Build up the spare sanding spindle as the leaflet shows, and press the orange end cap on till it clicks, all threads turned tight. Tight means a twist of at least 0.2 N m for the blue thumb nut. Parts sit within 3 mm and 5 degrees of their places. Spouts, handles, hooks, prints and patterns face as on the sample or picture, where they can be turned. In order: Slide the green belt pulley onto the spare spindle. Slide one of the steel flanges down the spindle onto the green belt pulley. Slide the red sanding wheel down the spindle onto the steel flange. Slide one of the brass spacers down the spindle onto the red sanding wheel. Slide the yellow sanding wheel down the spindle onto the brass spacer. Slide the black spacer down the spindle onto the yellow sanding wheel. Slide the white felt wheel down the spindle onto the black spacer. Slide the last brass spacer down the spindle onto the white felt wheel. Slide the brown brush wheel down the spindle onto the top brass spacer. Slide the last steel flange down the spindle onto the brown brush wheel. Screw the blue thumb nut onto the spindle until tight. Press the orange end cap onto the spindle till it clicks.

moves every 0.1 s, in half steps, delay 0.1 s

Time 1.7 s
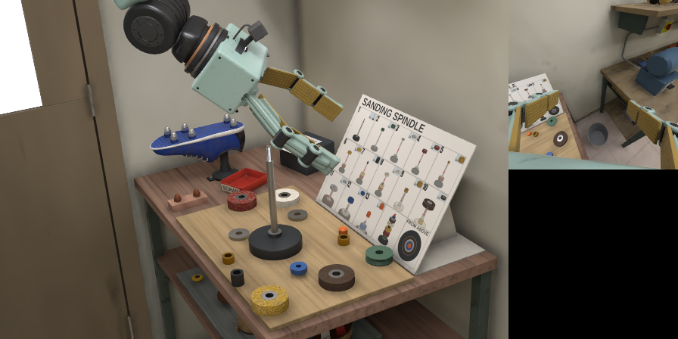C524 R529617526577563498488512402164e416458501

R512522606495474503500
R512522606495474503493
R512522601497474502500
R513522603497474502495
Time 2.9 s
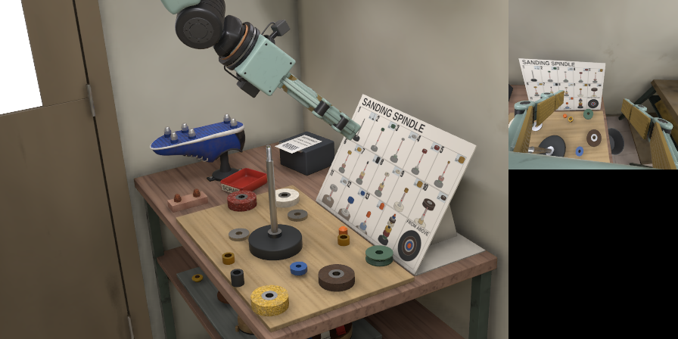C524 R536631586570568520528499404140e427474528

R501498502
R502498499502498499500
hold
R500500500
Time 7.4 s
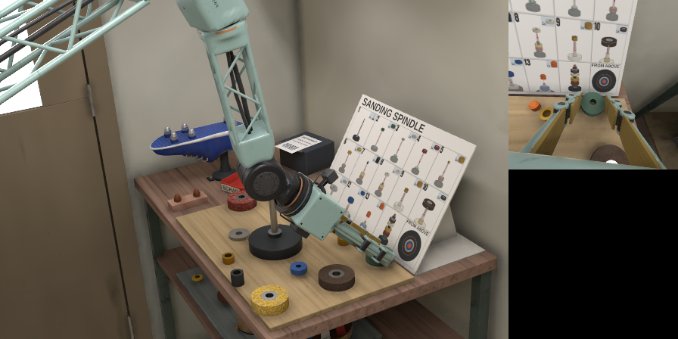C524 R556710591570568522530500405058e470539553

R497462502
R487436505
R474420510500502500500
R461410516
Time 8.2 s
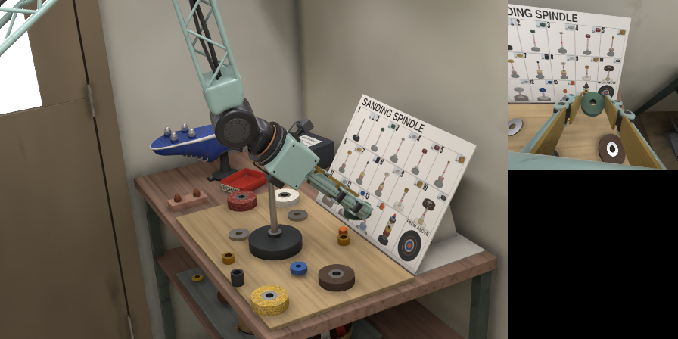C524 R543681596570568521528500404058e455515552

R441414525
R441416525
R441418525498502501500
R438420524498504501500
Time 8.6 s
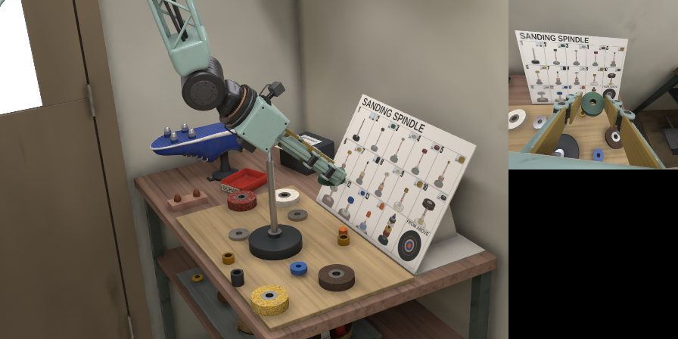C524 R531663601571568520527500404058e439499552

R433420527
R427430530500504500500
R421440531
R418462531
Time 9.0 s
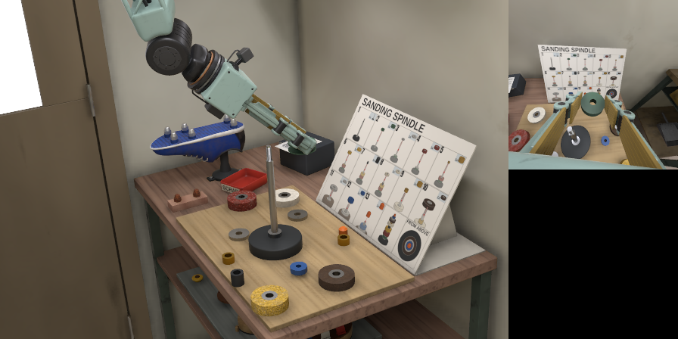C524 R516646607571568518524501403058e423485551

R420484530498502501500
R440502523
R462510515
R483510507500500500500
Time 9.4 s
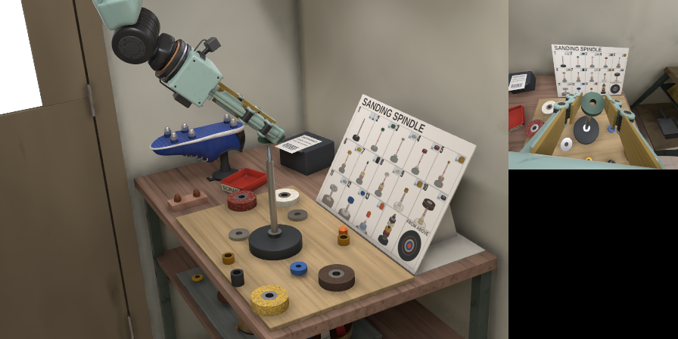C524 R501643613571568517523500403058e411480554

hold
hold
hold
R499512498
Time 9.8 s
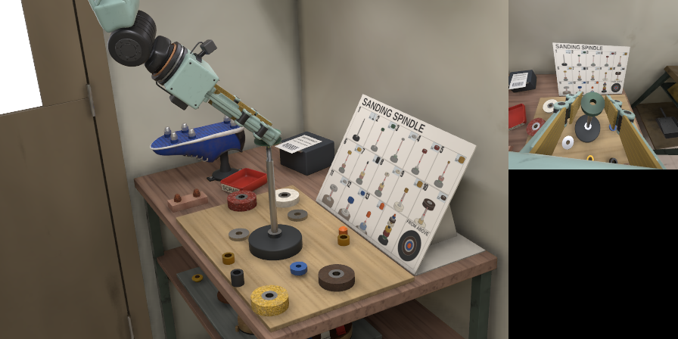C524 R500644613571568517523500403058e410481555

R499528498
R502538499
R500538500
R498540501
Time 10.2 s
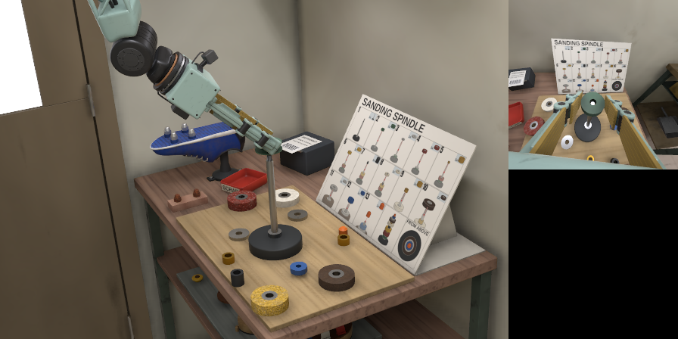C524 R500650613571568517523500403058e412484558

R500544500
R500558500
R497576499
R500590500
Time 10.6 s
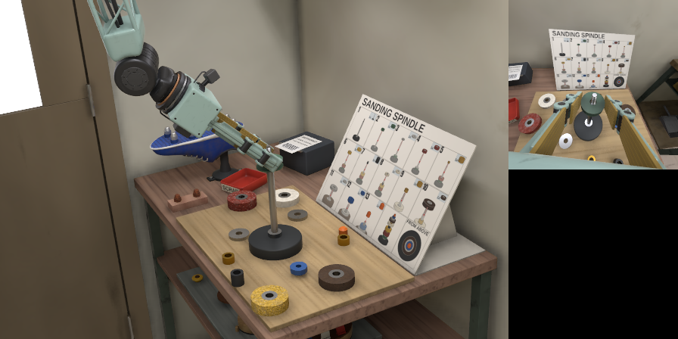C524 R500662613571568517523500403058e416492564

R500596500
R500598500
R500598500
R497590499
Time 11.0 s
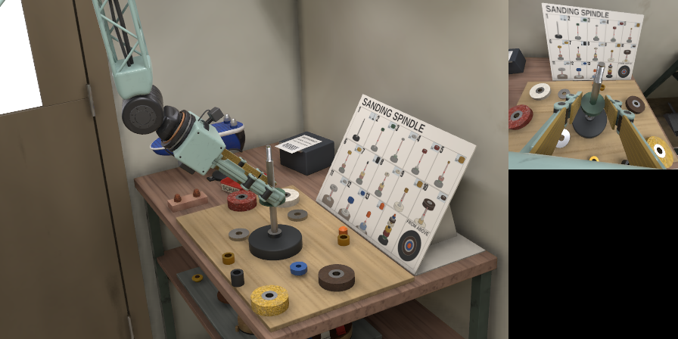C524 R500683613572568516523500403057e423509575

R497582499
R499560498
R500538500501500502516
R500514500
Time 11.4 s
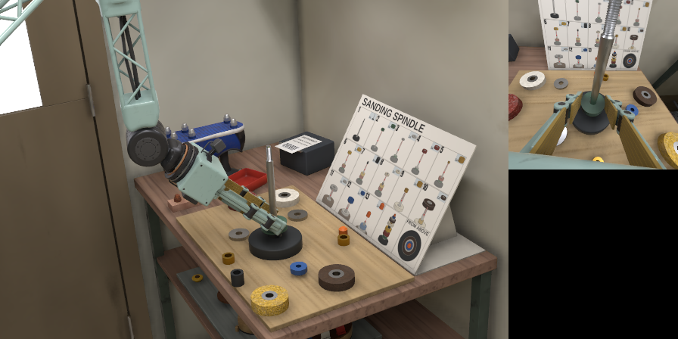C524 R500699613572567517523500403057e429524583

hold
hold
R500500500
hold
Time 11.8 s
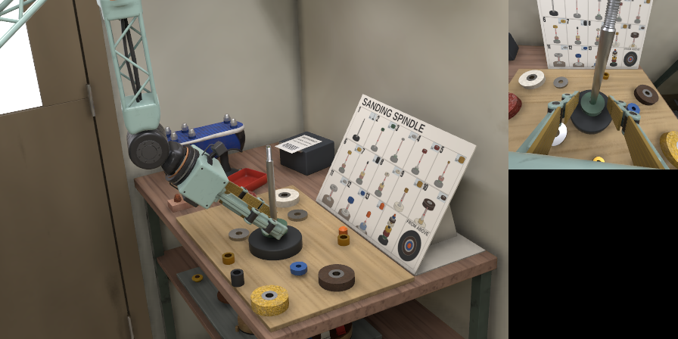C524 R500700613571568517523500403074e429526584

hold
R489490497
R476480495
R466470497
R458470503
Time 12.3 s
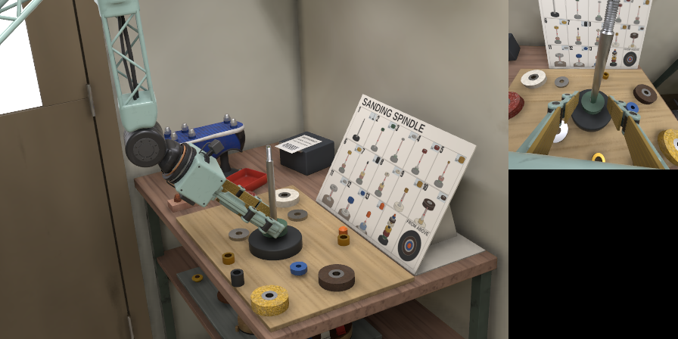C524 R497698613571568517523500403074e427524584

R445474525500498500500
R441480546
R463488568497498499500
R492496578497496499500
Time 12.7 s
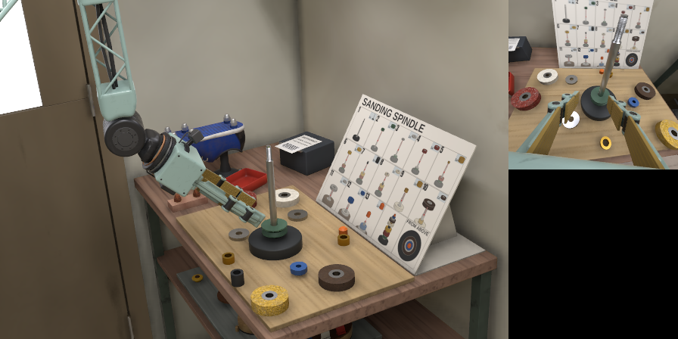C524 R486692617571568518524501403074e417518586

R529504578500496500500
R555506575501494502497
R570508566503494501500
R578512555503494501496
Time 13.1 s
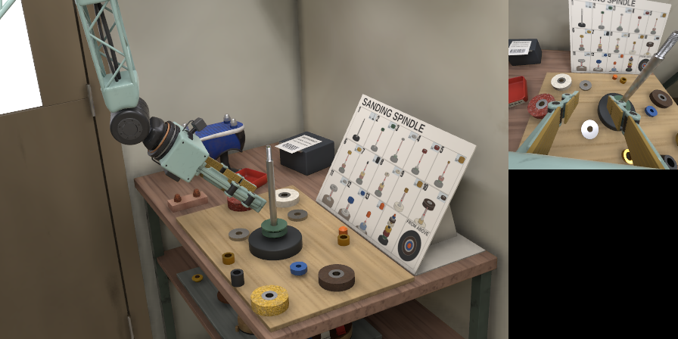C524 R490692634571568518526499403074e415522590

R577514546503494501500
R571514535502494499500
R551514521503494498500
R532512512
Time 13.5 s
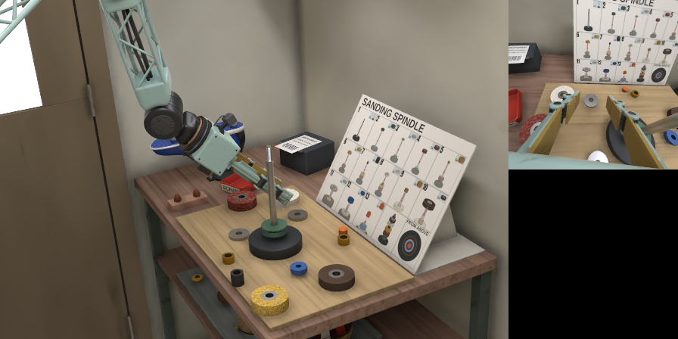C524 R506696644570569520528499404070e424528589

R515508505
R505504501
hold
hold
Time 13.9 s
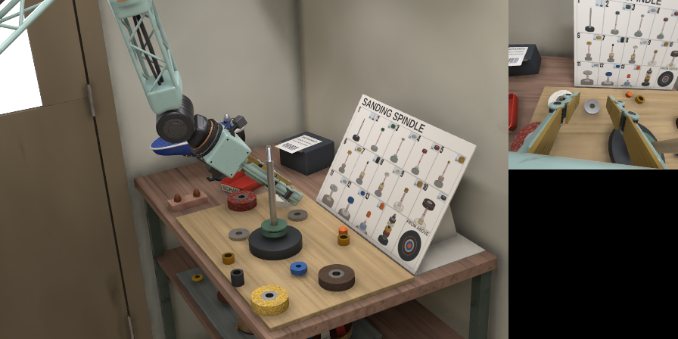C524 R510697646570568522530500405070e427531589

R507516500
R513532502500500500496
R515544503
R514546504500500500492
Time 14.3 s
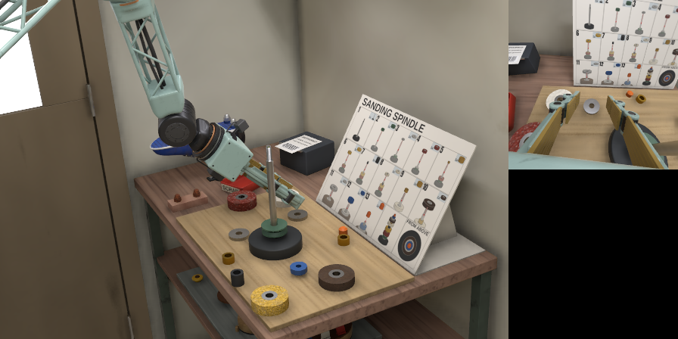C524 R512701646570568522530500405070e428534589

R512542505
R510532506
R504516500
hold
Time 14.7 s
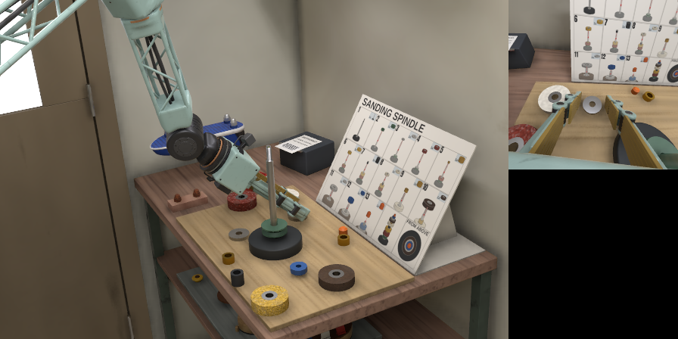C524 R514710647570568522530500405062e431543592

R500500500
R498500501500498500483
hold
hold
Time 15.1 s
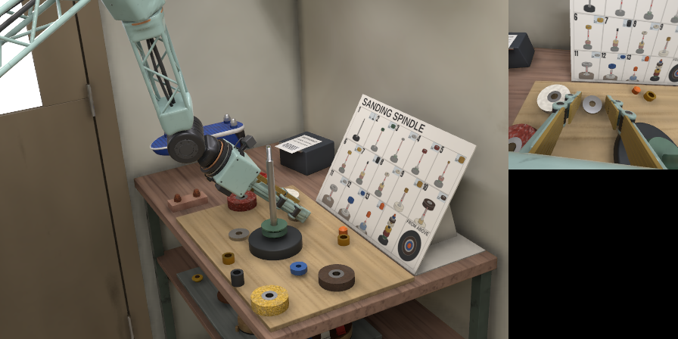C524 R515710647570568522530500405062e432543592

hold
hold
hold
R500500500500502500494
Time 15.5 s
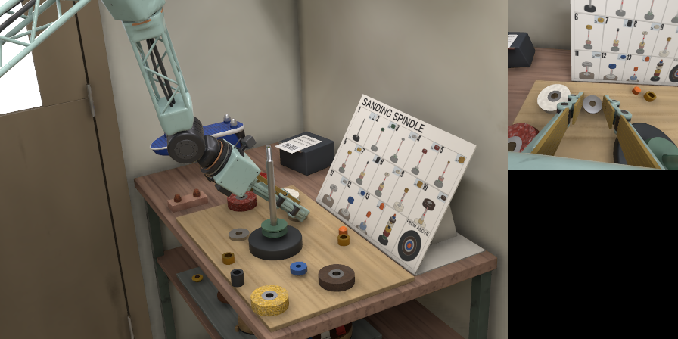C524 R515710647570568522531500405049e432543592

hold
R501500502500500500500
hold
hold
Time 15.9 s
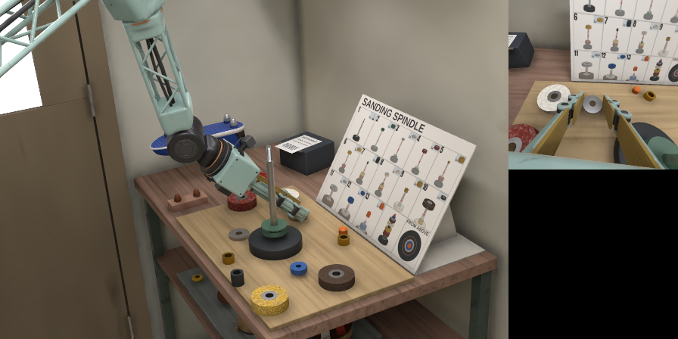C524 R515710647570568522530500405048e431543592

R500484500
R499466498
R494440494
R490424487500502500500
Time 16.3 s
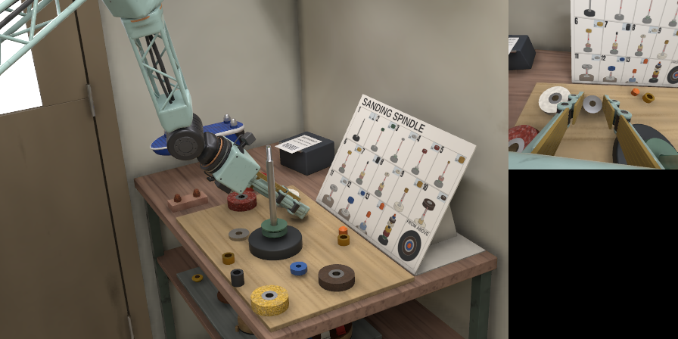C524 R515707647570568522530500405048e431540591

R482412480
R474408476498504501500
R471410473
R465410472498504501500
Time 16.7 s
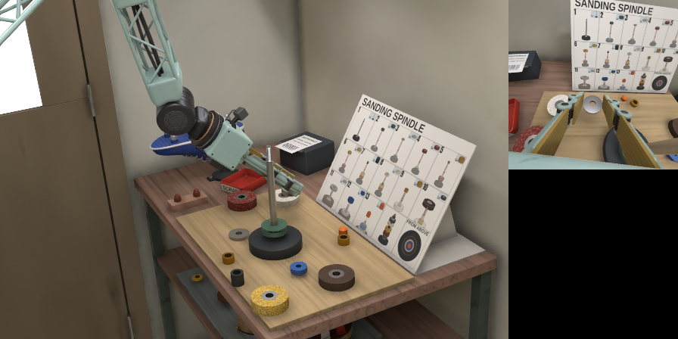C524 R511689643570567522530501405048e426523585

R461412472500506500500
R459414473
R459416473497506499500
R458414471
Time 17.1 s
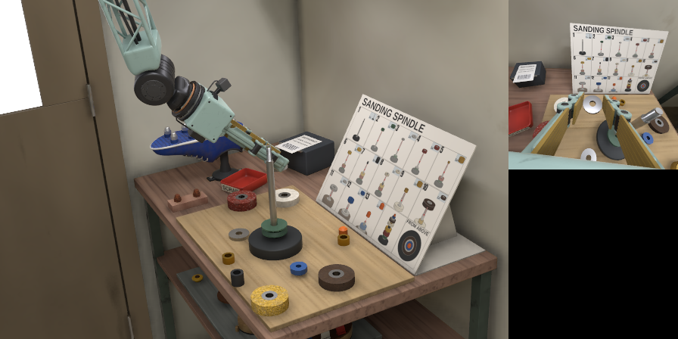C524 R503669638571567522528501404048e417505577

R459414468498504501500
R466418462498504501500
R481428451498504501500
R497442439498504501500
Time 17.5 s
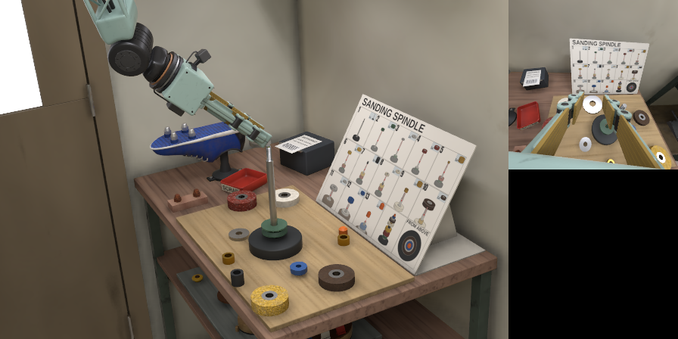C524 R494651631571567520526501403048e407489567

R519466433498504501500
R534490434
R532506452499504498500
R522510469
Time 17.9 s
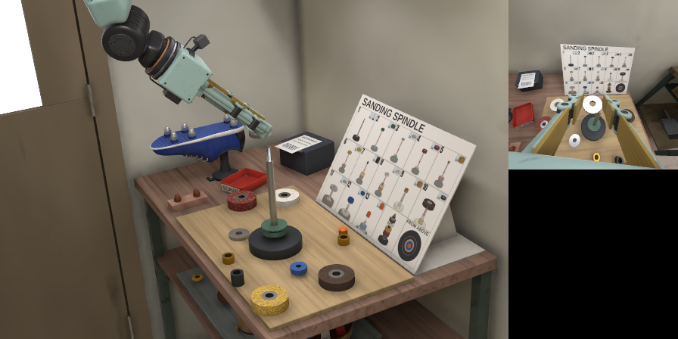C524 R497643617571568518525501403048e408480556

R508506486
hold
hold
hold
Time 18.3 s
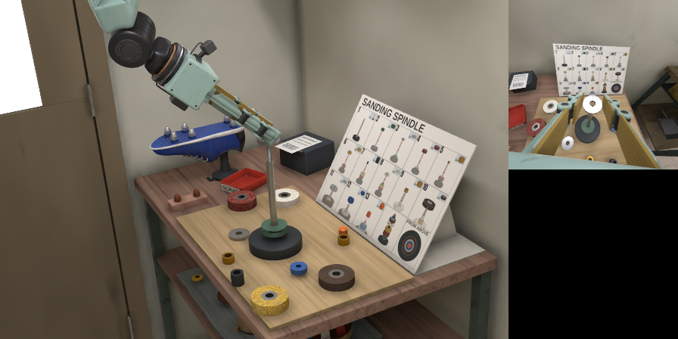C524 R500644613572567517523500403048e410481555

R500514500
R500526500
R500534500
R498536501
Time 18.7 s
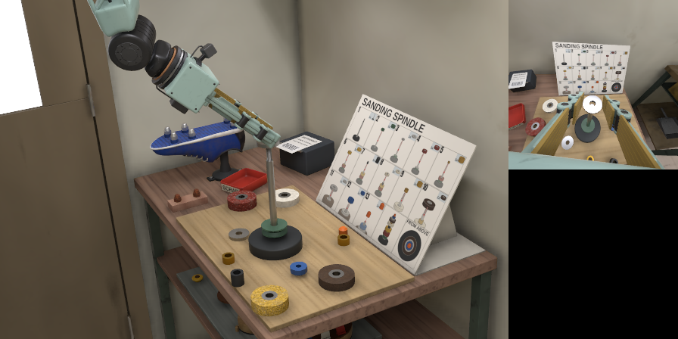C524 R500647613572568517523500403048e411483557

R498538501
R500542500
R500550500
R500562500
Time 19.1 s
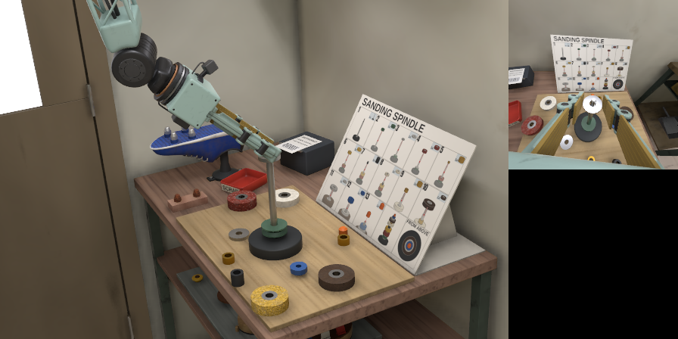C524 R500656613572567517523500403049e414489562

R500580500
R500588500
R500594500
R500594500
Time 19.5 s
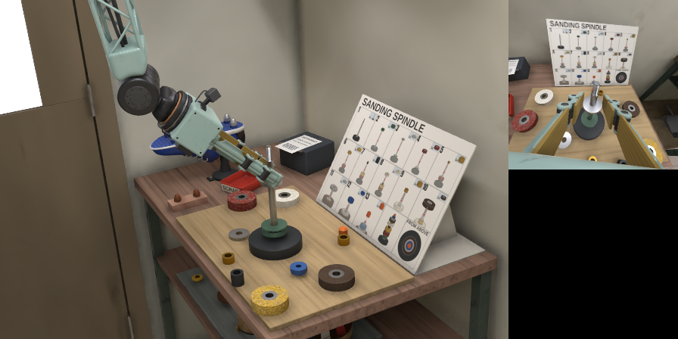C524 R500672613572567517523500403049e420502571

R500588500
R498576501
R497556499
R500534500499500503515
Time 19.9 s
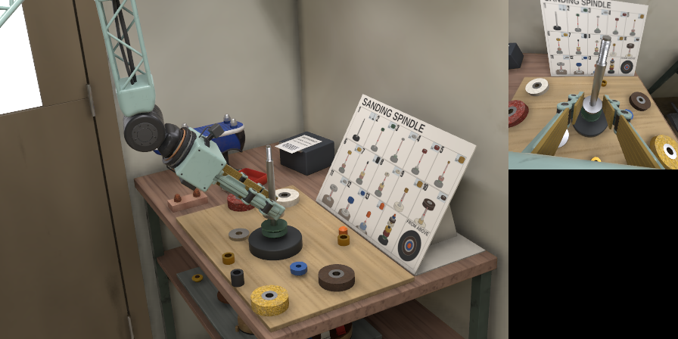C524 R500691613572567517523500403048e427519581

R499514498
hold
hold
R500500500
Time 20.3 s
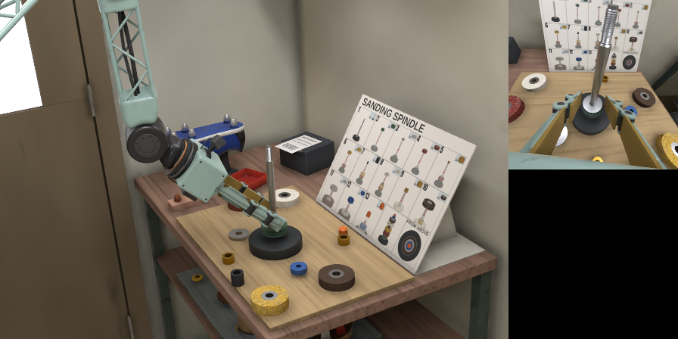C524 R499696613572567517523500403064e428522582

hold
hold
hold
R489488497
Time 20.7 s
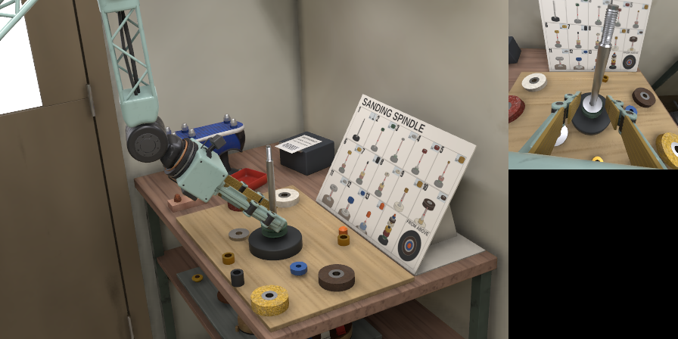C524 R499696613572568517523500403064e428522582

R474476494
R462474494
R457482502500498500500
R445496525498496501500
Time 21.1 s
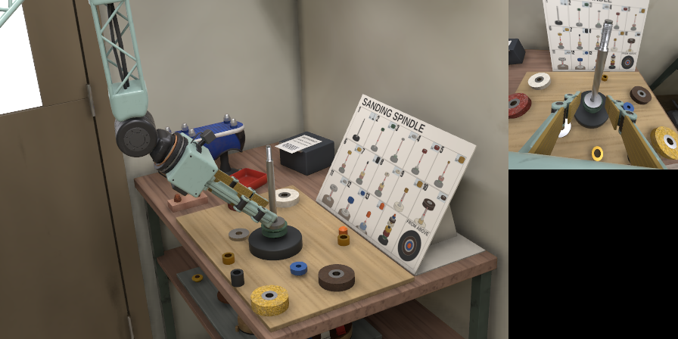C524 R494692612571568518524501403064e424518582

R438508552498492501500
R449518580499490498500
R467514595500488500511
R479510604500486500500
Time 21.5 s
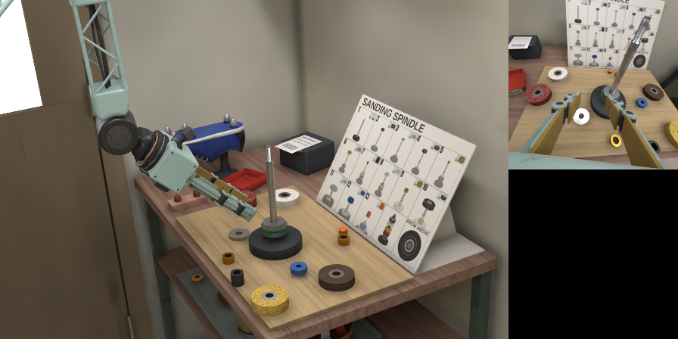C524 R482694625571567522530500404064e415519588

R485506606501486502524
R487506606501484502500
R489504605501484502513
R489504601503486501500
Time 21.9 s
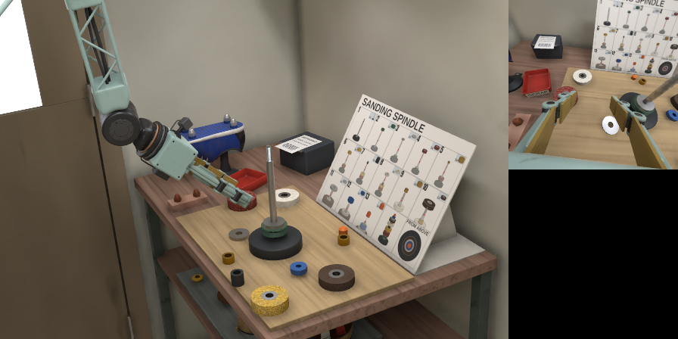C524 R479695648568568527538499408092e408524594

R488506592503488501500
R491506568503490501500
R494506542
R499504519
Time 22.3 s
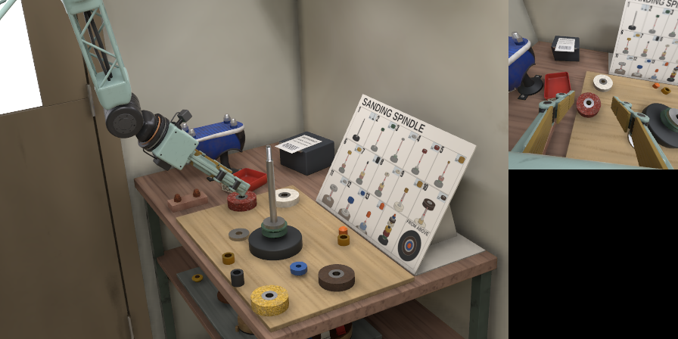C524 R476697665566568531544499410095e404529599

R500500504503496501500
hold
hold
R506516503
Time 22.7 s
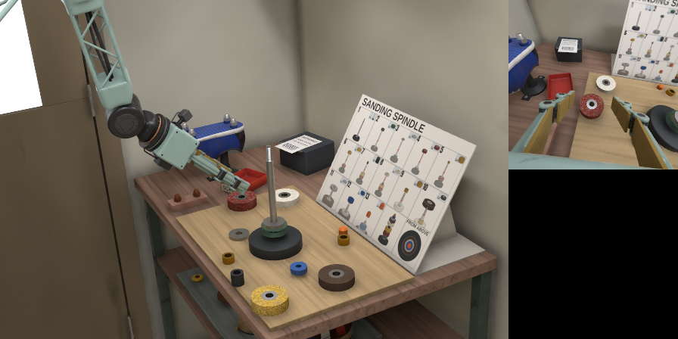C524 R476697667565568533545500411095e405529599

R512534505500500500496
R514546508
R514546508502500499493
R512540505
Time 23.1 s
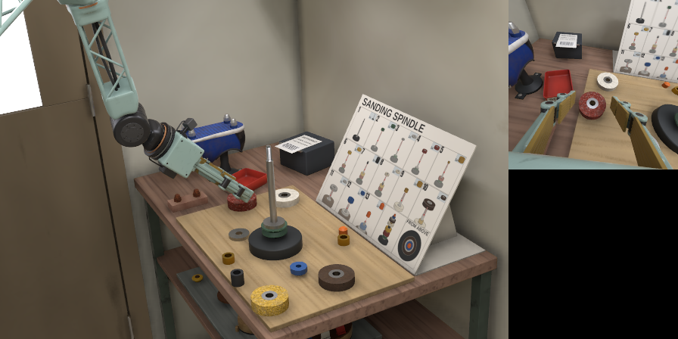C524 R479704668565568533545500411089e407535601

R510532506
R505516501
hold
R500500500
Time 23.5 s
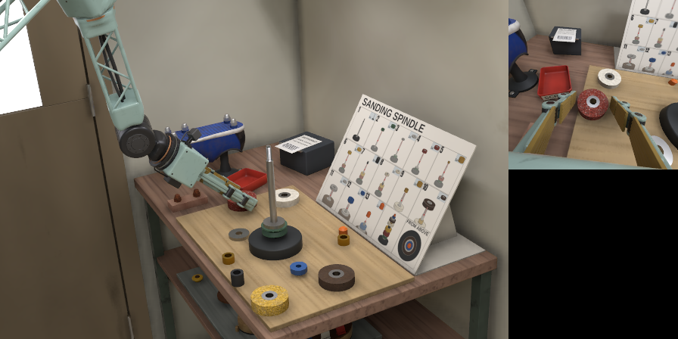C524 R480710669566568533545500411088e409542603

R498500501500498500483
hold
hold
hold
